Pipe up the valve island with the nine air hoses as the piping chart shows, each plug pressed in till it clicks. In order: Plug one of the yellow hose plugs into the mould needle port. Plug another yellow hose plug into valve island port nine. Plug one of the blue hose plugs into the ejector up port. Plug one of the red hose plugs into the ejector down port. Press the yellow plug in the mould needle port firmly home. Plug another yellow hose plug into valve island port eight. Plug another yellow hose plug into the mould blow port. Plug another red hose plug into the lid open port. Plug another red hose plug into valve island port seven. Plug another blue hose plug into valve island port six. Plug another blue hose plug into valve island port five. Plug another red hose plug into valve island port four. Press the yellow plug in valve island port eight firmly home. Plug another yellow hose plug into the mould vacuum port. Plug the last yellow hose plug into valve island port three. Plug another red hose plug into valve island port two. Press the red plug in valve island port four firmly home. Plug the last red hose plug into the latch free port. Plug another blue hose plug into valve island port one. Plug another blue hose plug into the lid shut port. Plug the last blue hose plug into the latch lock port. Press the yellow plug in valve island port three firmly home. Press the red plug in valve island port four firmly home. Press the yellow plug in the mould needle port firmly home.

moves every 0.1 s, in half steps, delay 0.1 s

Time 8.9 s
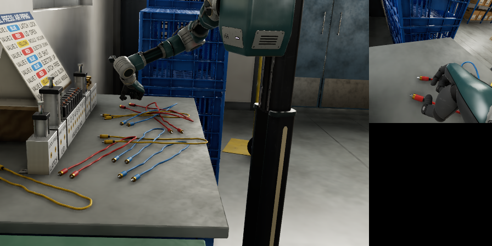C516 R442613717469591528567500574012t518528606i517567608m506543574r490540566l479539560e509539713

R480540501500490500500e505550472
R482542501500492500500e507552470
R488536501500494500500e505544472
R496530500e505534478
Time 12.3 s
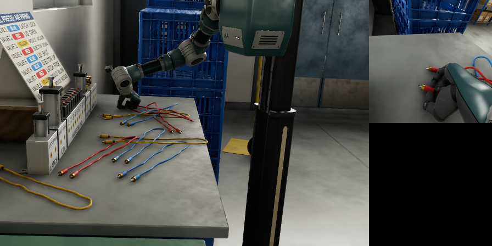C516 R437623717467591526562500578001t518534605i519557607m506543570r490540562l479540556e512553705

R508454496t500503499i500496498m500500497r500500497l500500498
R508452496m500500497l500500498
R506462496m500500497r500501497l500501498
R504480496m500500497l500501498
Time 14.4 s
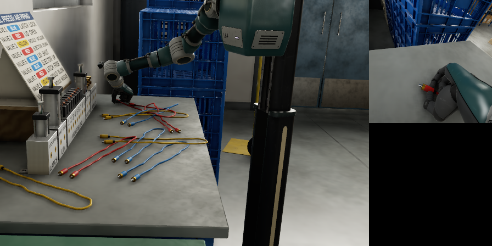C516 R427624743475594524568500574001t518536605i519557607m506545563r490543556l478542551e500552701

Rt502515492i503485491
Rt502512494i502488493m500500499
hold
Rt502510495i500489494l500500501
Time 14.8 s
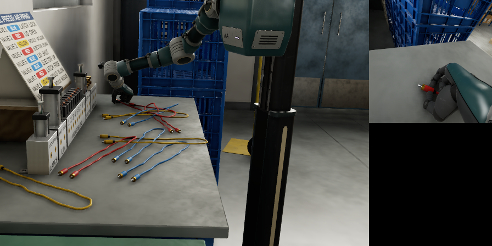C516 R427624743474594524568500574001t518535606i519557608m506546561r490544555l478543550e500552701

Rt501504498i494497498
Rt501500499i493501500m500501500l500500501
Rt501499500i498501500l500500499
Rt500498500i499502500l500500499
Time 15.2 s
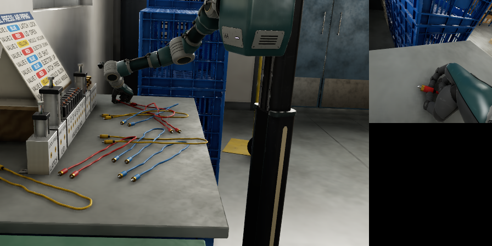C516 R427624743474594524568500574003t518534606i520558608m506546561r490544554l477543550e500552701

Rt500497500i500502499
Rt500494501i499506499m500499503r500498502l501500501
Rt499491501i498509499m500499505r500498504l501498505
Rt499493501i498507500m500497508r500497507l502496506
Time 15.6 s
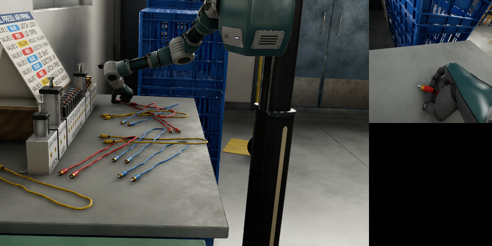C516 R427624743474594524568500574008t518531606i519561608m506546562r490543555l477543549e500552701

Rt499495500i499503500m500499506r500499505l501498504
R502496498m500500506r500499506l501499505
R502484498m500500505
R504466498t499500500m500499504r500499504l501499504
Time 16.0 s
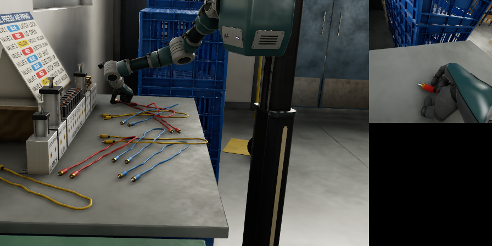C516 R427624743474594524568500574017t517524607i517568608m506544569r490541561l478540555e500552701

R510454494t500503500r500500502l500500502
R519454487m500500501r500500502
R521460483
R519468485
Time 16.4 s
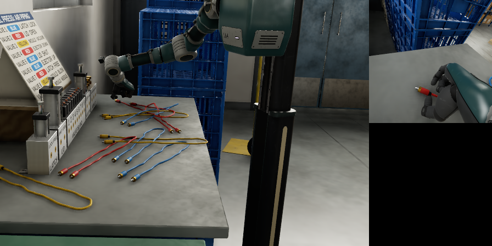C516 R428618742474594524568500574016t517525607i517568608m506543574r490540565l479539559e504549705

R513482489
hold
hold
hold
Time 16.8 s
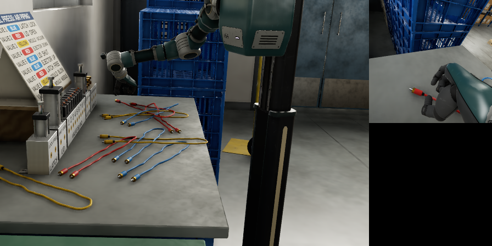C516 R431613740474594524568500574014t517526607i517568608m506544574r490540566l478539559e506547707

hold
R503496470502482500500t500501500i500499500
R505494438504462500500t500502499i500497499r500500499e531484521
R507492402506442502500t500501500i500499500r501500500e543474530
R508490382506430502500t501503499i501496499m500500499r500500499
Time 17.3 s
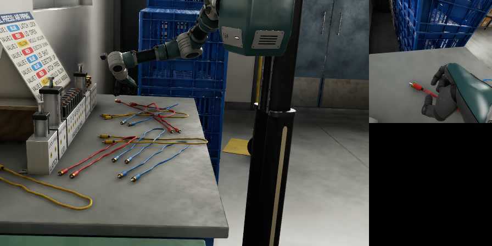C516 R431612734472593522559499581013t517527606i517567607m506544574r490540566l478539559e509546709

R508490366506422502500t500499500i500500501m500500501r500500501
R507490362506418502500t500499500m500500501e525466523
R507492360506416504500m500500501e513462521
R505492362504416506500e503462518
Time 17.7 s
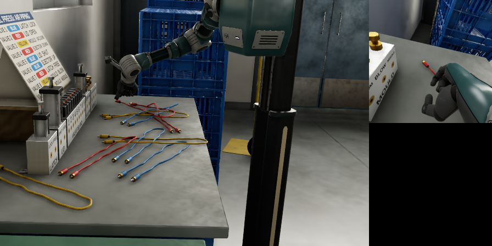C516 R432611709462592509511495599011t517528606i518565608m506544574r490540566l478539559e516540714

R504494372504424506500e499474512
R503498388502434506500e496484506
R502512418502452504500
R501526446500468502500
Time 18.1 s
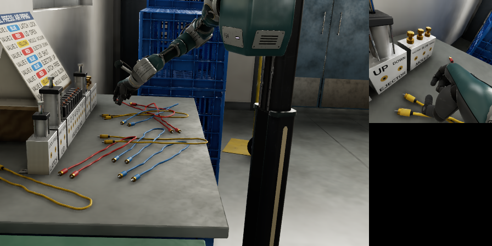C516 R433610683459591491460492591012t517527606i518566608m506544574r490540567l478539559e516535716

R499522474500484502500
R500508490
hold
R502500500
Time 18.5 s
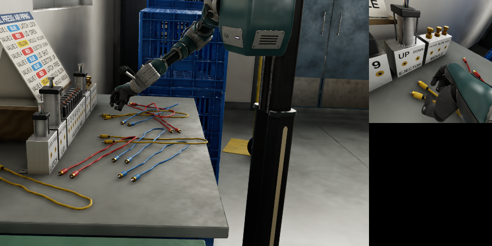C516 R433613675460590485447491584012t517527606i518566608m506544574r490540567l478539559e517538715

hold
R496508498
R488520489500498500500
R483534485500496502500
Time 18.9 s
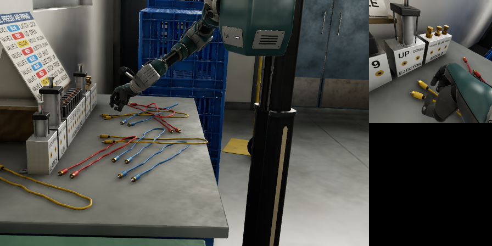C516 R432614675460590485447491585012t517527606i518566608m506544574r490540567l478539559e517538715

R481540483502496502500
R487538487
R492532490
R498524496
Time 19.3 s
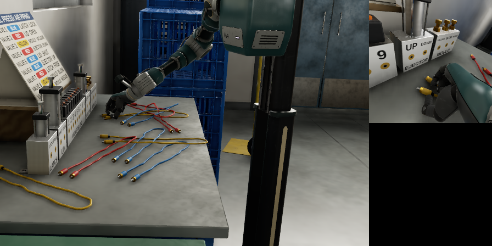C516 R428622672460590485446490583012t517527606i518566608m506544574r490540567l478539559e517547710

hold
Ri499502501
hold
hold
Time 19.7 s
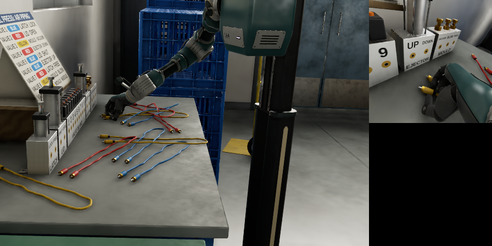C516 R428623672458590485446489583012t517527606i518565606m506544574r490540567l478539559e517549709

R504508500t501505500i500497501
R504506500t500505500
Re494492504
R504506498t500503500i500497501
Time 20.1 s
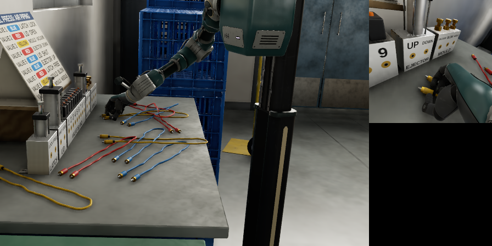C516 R428623672459590485446489583007t518531606i518563607m506544574r490540567l478539559e517549709

Ri500497501
Ri500497501
Rt500502500i500496501
Rt500503500i500496501
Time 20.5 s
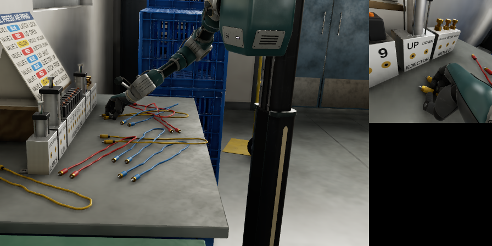C516 R428623672459590485446489583003t518534606i519560607m506544574r490540567l478539559e517548709

Rt500503500i500496501
Rt500500499i500499499r500500499
Rt500502498i500497498m500500498r500500498l501500499
Rt501505496i501495496m500500497r500500497l501500497
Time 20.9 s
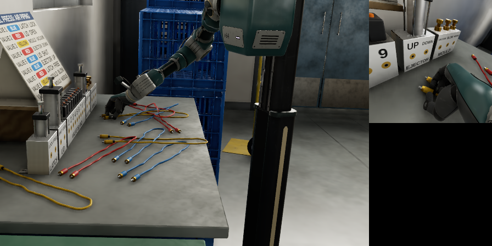C516 R428622672459590485446489583002t517534607i519559608m506544574r490540566l478539559e517548709

Rm500500497r500500497
R506504498t501509496i501493497m500500497r500500497
R506494498t501510495i501492497m500500497r500500497l500500498
R506482500m500500497r500500497l501500498
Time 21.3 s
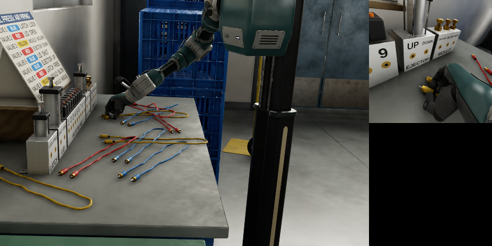C516 R428622672459590485446489583002t518534606i519558607m506544571r490540563l479539556e517548709

R506466502t501511495i502491496m500500497r500500497l501501498
R508454502t500508496i501493497m500500497r500500497l500501498
R510452502t500505498i500496498m500500497l500500498
R508462500500498500500m500500497r500501497l500500498
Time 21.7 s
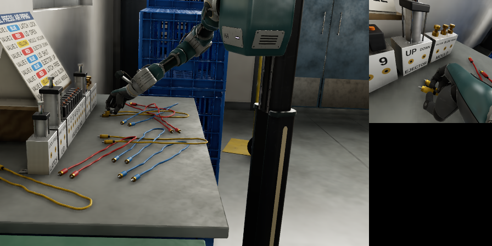C516 R429616673460590485446490583002t517534607i519558608m506544567r490540559l479540554e516544712

R504480500m500500497l500501498
Rm500501498
hold
Rm500501499r499502499
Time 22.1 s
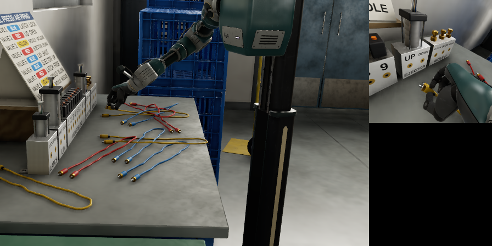C516 R430612673460590484445490583002t517534607i518558608m506544564r490541557l478541552e516539714

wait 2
R498510496e496508496
R496524494e499522488
R496536492e503534482
R496538492502502502500e505536480
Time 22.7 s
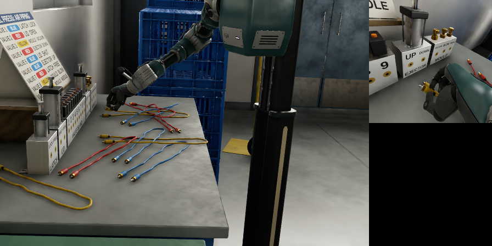C516 R429615673460590484445490583002t517534607i518558608m506545563r490543556l478541551e516541713

R498534496
R500528498t500503499i500497499
R502518498t500498502i500500502m500499512r500498510l501498508
R502506498t500501502i500498502
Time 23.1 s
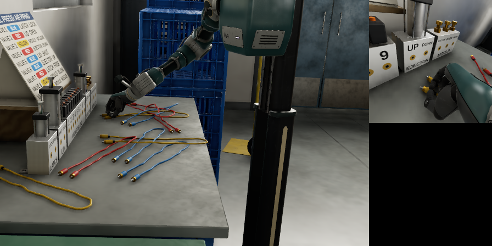C516 R428622672459590485446489583000t518539605i519554606m506545563r490543556l478541551e517548710

Rt500502502i500498503
Rt500498500i500498502m500500503
Rt500503498i500499500m500500499r501500500
Rm500500497r500500498l500500498
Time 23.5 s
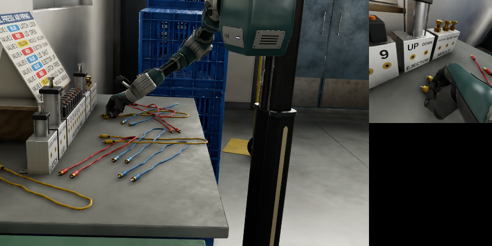C516 R428621672458590485446488583000t518538607i519552607m506544574r490540566l479539559e517548710

Rt500506498i500499500m500500498
Rt500501499i499503501
Rt500493500i498511502m500500501r500500501l500500501
Rt500487501i498516502m500500502r500500502
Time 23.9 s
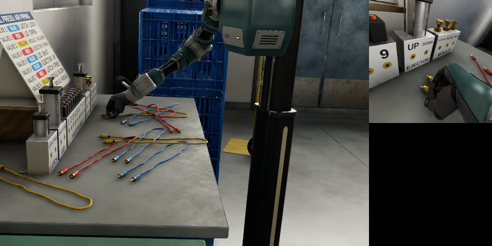C516 R428622672458590485446488583000t518539606i520551606m507544572r490540564l479539558e517548709

Rt500487502i498516502l500500502
Ri498513503
Rt499497500i498509503
Ri499503501
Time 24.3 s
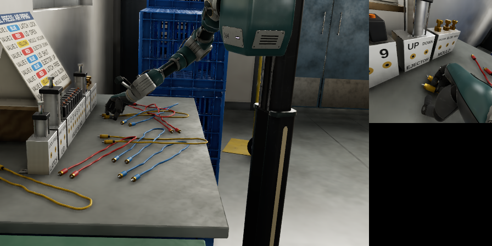C516 R428622672459590485446489583015t518526607i517568607m507544574r490540566l478539559e517548709

R502496498t500500499i500500501
R502486500i500498500
R504472502
R510462506i500498499
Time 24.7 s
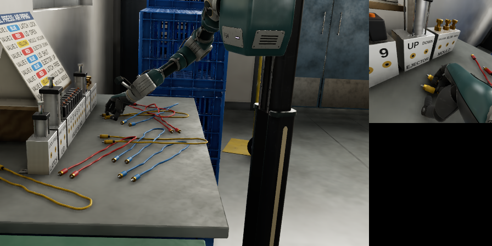C516 R428622672459590485446489583017t517526606i517571608m507544574r490540566l478539560e517548710

R518460509
R522466511
R520476511
R514486507e495470514
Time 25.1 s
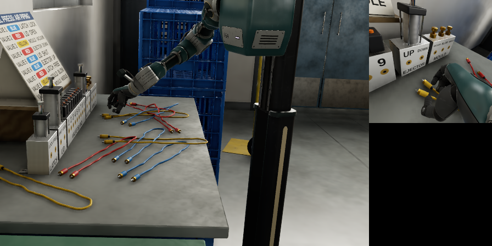C516 R431615674459590485446489583016t517526606i517569608m507544574r490540566l478539560e517541714

Re494482508
hold
hold
hold
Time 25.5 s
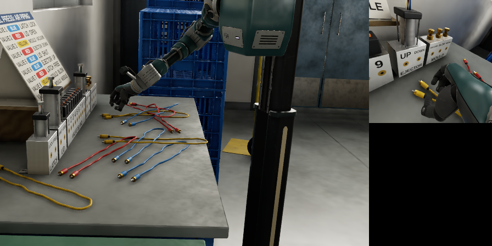C516 R433613675459590485446489583016t517526606i517569608m507544574r490540566l478539560e516537715

hold
hold
hold
hold
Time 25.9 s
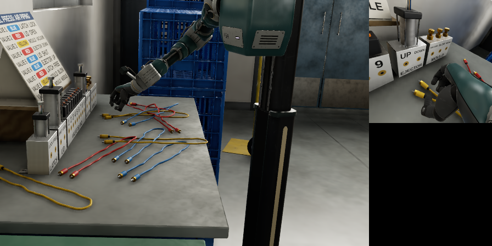C516 R433613675459590485446489583016t517526606i517569608m507544574r490540566l478539560e516537715

hold
hold
hold
hold
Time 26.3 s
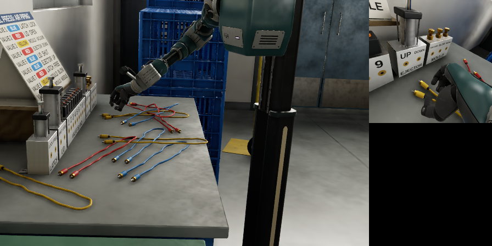C516 R432613675459590485446489583016t517526606i517569608m507544574r490540566l478539560e516537715

hold
hold
hold
hold
